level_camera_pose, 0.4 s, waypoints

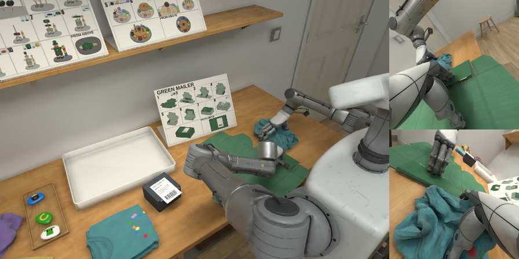R 423 955 1126, 0 100 0, -88 0 -47, 104, tips 6 -39 114, 25 142 112, 6 143 112, -11 143 108. L 363 939 897, 5 99 9, -56 11 -82, 104, tips 9 9 133, 25 -112 135, 6 -113 135, -11 -113 131. Base. Camera 1780, -1 62 78, 100 2 0
R606739532500600500412500453104t500500500i500500500m500500500r500500500 L591735474505599509444511418104t500500500i500500500m500500500r500500500 B500500500

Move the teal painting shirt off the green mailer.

Ri500500501 L590738475509599514444516419102t501497501m500501501
